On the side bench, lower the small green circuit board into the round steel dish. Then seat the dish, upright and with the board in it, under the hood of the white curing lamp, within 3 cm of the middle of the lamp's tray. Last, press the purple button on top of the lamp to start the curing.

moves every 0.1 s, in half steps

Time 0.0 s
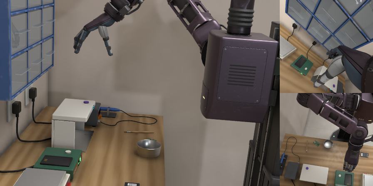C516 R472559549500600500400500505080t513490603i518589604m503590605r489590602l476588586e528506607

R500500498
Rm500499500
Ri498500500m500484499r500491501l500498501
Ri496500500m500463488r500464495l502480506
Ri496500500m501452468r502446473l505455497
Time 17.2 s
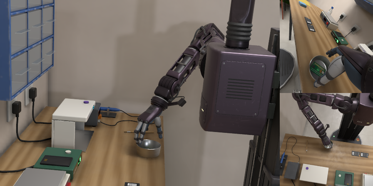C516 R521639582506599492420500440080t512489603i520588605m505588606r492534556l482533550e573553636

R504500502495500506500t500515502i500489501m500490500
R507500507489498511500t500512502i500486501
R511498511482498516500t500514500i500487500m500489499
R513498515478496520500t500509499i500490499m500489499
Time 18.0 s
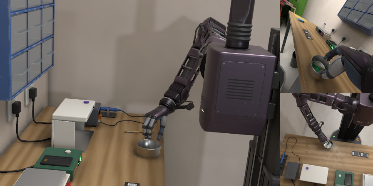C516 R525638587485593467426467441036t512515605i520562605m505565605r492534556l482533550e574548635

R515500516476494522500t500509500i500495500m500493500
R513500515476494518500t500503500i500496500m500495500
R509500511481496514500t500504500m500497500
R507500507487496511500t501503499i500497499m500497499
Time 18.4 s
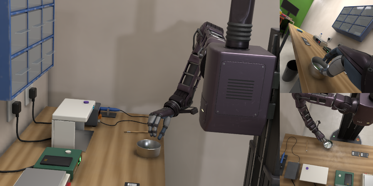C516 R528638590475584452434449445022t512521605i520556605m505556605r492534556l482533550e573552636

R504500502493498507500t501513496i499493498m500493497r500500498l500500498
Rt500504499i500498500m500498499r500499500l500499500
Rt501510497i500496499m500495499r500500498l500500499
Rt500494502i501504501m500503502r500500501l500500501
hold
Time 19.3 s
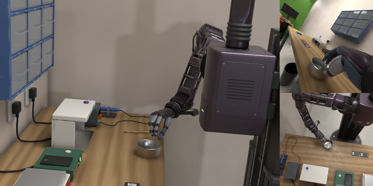C516 R528638590473582449436445446018t513524604i520555605m505555605r492534556l482533550e573554636

hold
hold
R498522498
R500546498
R500554500
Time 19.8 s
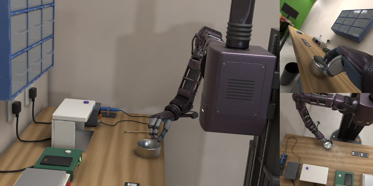C516 R528642590473582449436445446018t513524604i520555605m505555605r492534556l482533550e572558637

R498544500
R498524498
hold
hold
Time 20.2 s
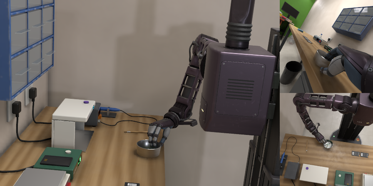C516 R528648590473582449436445446018t513524604i520555605m505555605r492534556l482533550e570563637

hold
Rt500505500i500496500m500495500
hold
Ri500496500m500495500
Rt500504500i500496500m500496500
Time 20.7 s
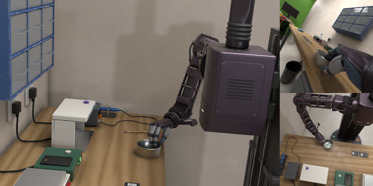C516 R528648591473582449436445446009t513529604i520551605m505550605r492534556l482533550e570563637

Rt500503500i500496500
Rt501507498i499497499m500496498r500500499
Rt502517493i498493497m500491495r500500497l500500498
Rt503526486i498488494m499487492
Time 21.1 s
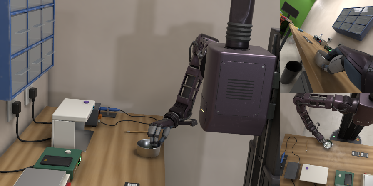C516 R528648591473582449436445446000t513534603i519547604m505546604r492534554l482533549e570563637

Rt502521489i498490495m499489494l501500498
Rt502522488i498488494m499489494r500500498l501501498
Rt503523487i497487494m501488493r500500498
Rr500500498l500500498
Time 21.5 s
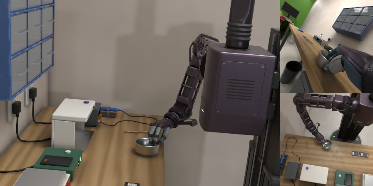C516 R528648591473582449436445446000t513536602i518547604m502544603r492534552l482534547e570563637

Rm503489494r500500498l500500498
R498496498t502521489m502490495r500500498
R494478499502502500500
R484462502502504498500t501520490m503492496r500501498l500500498
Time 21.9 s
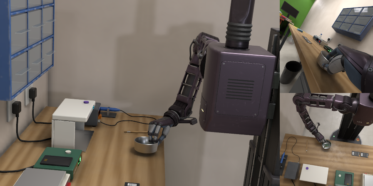C516 R527645591473582450436446446000t513536602i517548604m501543603r492534550l482534545e571562637

R457466512502514498500t501519490i500487494
R430480521500522498500t501518491m503493496r500501498l500501498
R409494529500530500500t500517491i499489495m501493496
R401500530500532500500t499516492i498490496m500493496r500501499
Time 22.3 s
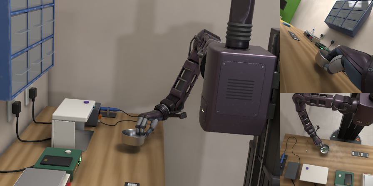C516 R512642596466583455427447457000t513536602i519547604m505545604r492535548l482535543e571559637

R399502530500534500500t499514494i498492497m500493497
R401500528500534500500t499513494
R407502529502532502500m500494496
R415502526502528502500t499515494i499490497m499492496
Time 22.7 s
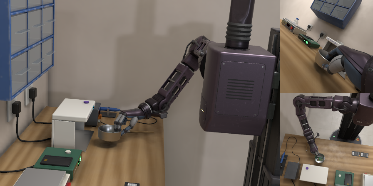C516 R493642602457582463420446474000t513535602i519547604m505546604r492536547l482535543e568566637

R430502521502524500500t499514494
R448500513500518500500
R473500507t500514494i498493496
Rt500511496i498495498m500493497
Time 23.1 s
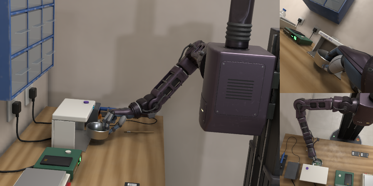C516 R484643605454582467417446482000t512535603i520545604m504546605r492536547l482535543e565570637

Rt500509497i499496498m501494497
Rt499508497
Rm500495498
R488500497t499506498i499497499m499497499
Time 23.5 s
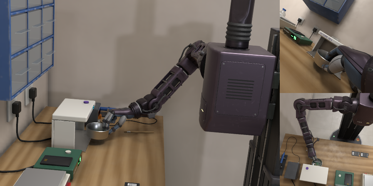C516 R484643605453582468418446482000t512534603i520546604m505546605r492536547l482535543e565570637

R468502499502502500500
R446506501t499505498m500496498
R434508501
R434510501t499504499
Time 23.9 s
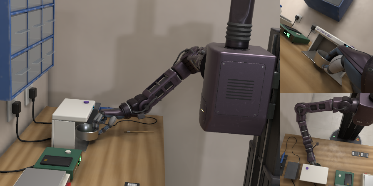C516 R472644605453583468417446482000t512534603i519546605m505546605r492536547l482535543e561576636

R446510501
R462510500t500506498
R476508500
R488506501t500506498
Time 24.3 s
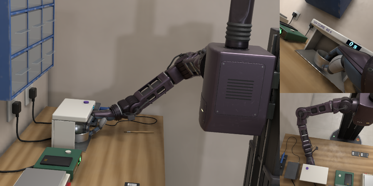C516 R465646606453583469417446482000t512534603i519546605m506546605r492536547l482535543e555582634

R494502499t500505499
Ri500497499
hold
Rt500504499i500498499m500497499l500500501
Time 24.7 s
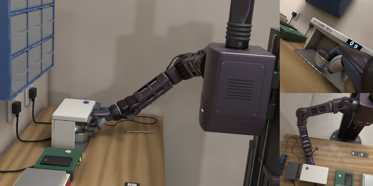C516 R465647606453583469417446482000t512533604i520546605m506546605r492536547l482535543e555582634

Rt500502499m500498499r500500501
Rt500501499i500499499r500499502l500499502
R502500498t500500499i500499500r500499503l501499502
R504500498t500501500r500499503l501499503
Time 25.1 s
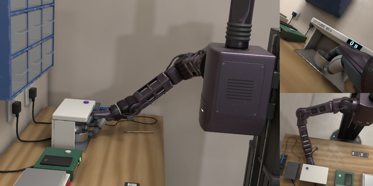C516 R465647606453583469417446482001t513533604i520547605m506546605r492535550l482534545e555582634

Rt500505499i499498500m499497499
Rt501510497i499495498m499495497r499500500l500501500
Rt501509497r500500498l500500498
Rt501506498i499496498m500496498
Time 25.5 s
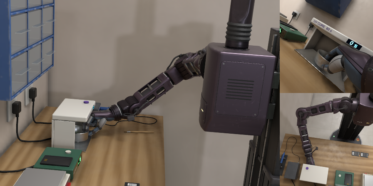C516 R465647606453583469417446482000t513534604i520546605m505546605r492535550l482534545e555582634

Rt500503499i500498499m500497499l500500499
Rt500501500i500499500m500499500r500500501l500500501
R500498496500500502500t500499500i500501500m500501500
Rt500497500i500503500m500503500
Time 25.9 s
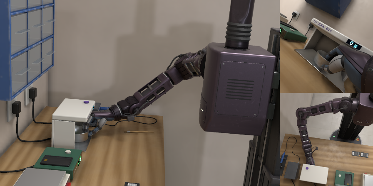C516 R465647606453582469418446482002t513533604i520548605m505547606r492535550l482534545e555582634

R502498498500500502500t500495500i500505500m500505500
R502498498500500504500t500481500i500515500m500518499r500500502l500500501
R502498498497502508500t500483500i500515500r500499504l500499503
R504498498497502510500t500487500m500512500
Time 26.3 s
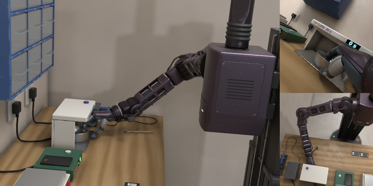C516 R465646606449580468420443484032t513517604i520562605m505563605r492534553l482533547e556583634

R506496501497502510500i500505500l501499503
R508496501497502512500r500500502
R508494501495502514500
R510492501495502512500l500500501
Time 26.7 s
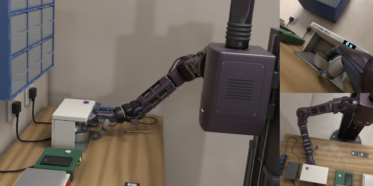C516 R467645606442574466425436487037t513514604i520564605m505564605r492534555l482533550e557584633

R510490501497502510500
R512490501499502508500
R514490501499502506500
R520488504
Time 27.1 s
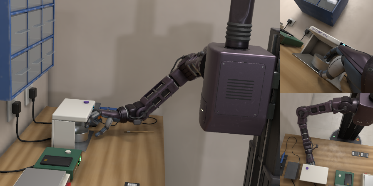C516 R469643607439571466428432488037t513514604i520564605m505564605r492534555l482533550e559583634

R526488505
R531486509
R535486510
R523490506
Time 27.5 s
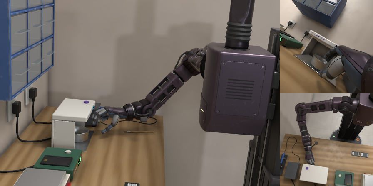C516 R475640609438571466428432488037t513514604i520564605m505564605r492534555l482533550e562578635

hold
hold
R500500498
hold
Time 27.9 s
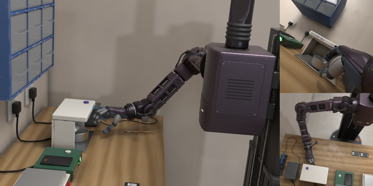C516 R476640609438571466428432488037t513514604i520564605m505564605r492534555l482533550e563577636

R508488497502498496500t500505500i500496500m500495500
R520470496505498490500
R533448495512498485500i500496500m500495500
R541430492516496477500t500504500i500496500m500495500
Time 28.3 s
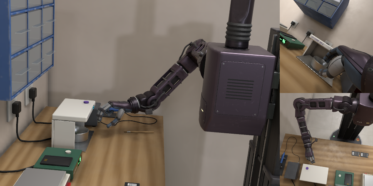C516 R481634609445578470423439484028t513519604i520560605m505559605r492534555l482533550e566569637

R537416492521494474500t500503500i500496500m500495500
R527410493523494472500t500503500i500496500m500495500
R508412497523492472500t500503500i500496500m500494500
R488418503523492474500t500503500i500496500m500494500
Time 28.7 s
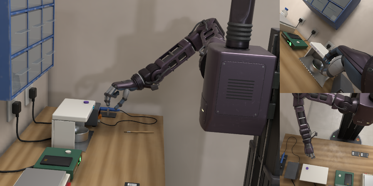C516 R486617609462590481414458472019t513522604i520556605m505553606r492534555l482533550e573548635

R465432509522492476500t500504500i500496500m500494500
R442456512516492481500t500504500i500496500m500495499
R424474515509492487500t500504500i500496500m500497500
R413488522505494488500t500504500i500496500
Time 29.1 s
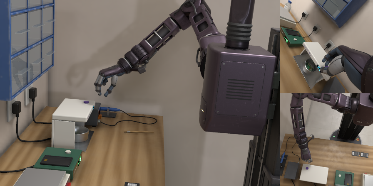C516 R476609612474596489411471464011t513526604i520551605m505547605r492534555l482533550e556529629

R407498527505496490500t500504500i500495500
R426518521503496494500t500504500
R457536512t500501500i500499500m500499500
R485540507500500500500t500509497i499496498m500495497r500500499l500500499
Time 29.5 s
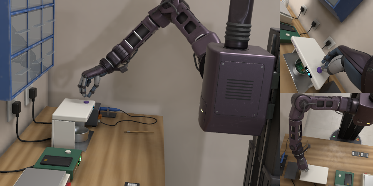C516 R461613616479597490411477461004t513530604i520547605m505547606r492534555l482533550e536528622

R498532504t500501500i500499500m500499499r499500500l500501500
R502522500t501509497i499495499m499496498r500500499l500500499
R502518498t501514494i499493497m499494497r500500497l501500498
R500512498t502517492i498491496m499492496l501500498
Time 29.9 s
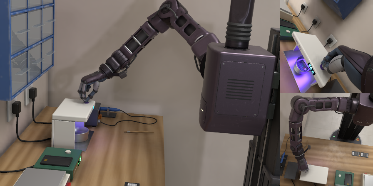C516 R461618617479597490411477461000t513538602i519544604m505542603r492534554l482533549e535533624

R500508500t501512495i499493497m500495497l501500498
Rt501505498i499496498m500498499r500500498l501500498
Rt499491503i500503501m501505502r500500499l500500499
Rt500495502i499501500m500503501r500500503l500500503
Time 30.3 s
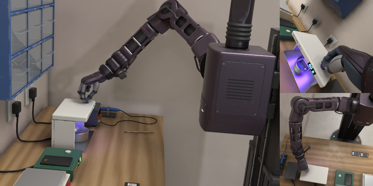C516 R461618617479597490411477461000t513539601i520546605m505544604r492534552l483533547e535534624

R502496498m500502501r500500502l500500502
R504478498t499488503i501507501m500508502
R512460499t499476504i502517502m500518502r500500501l500500501
R532446497t499471502i500525501m500521501
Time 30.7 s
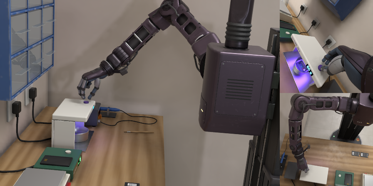C516 R462613617479597490411477461020t513524605i521556606m505556606r492534554l482533549e536530623

R553442493i499519500m500519500r500500502
R567448493i499511499m500512499
R567458495i500504499
R557468496
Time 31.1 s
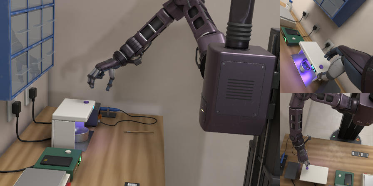C516 R475603616479597490411477461051t512507604i520571606m505571605r492534556l482533550e548520622

R539476496m500501500
R520488496
hold
R500500498
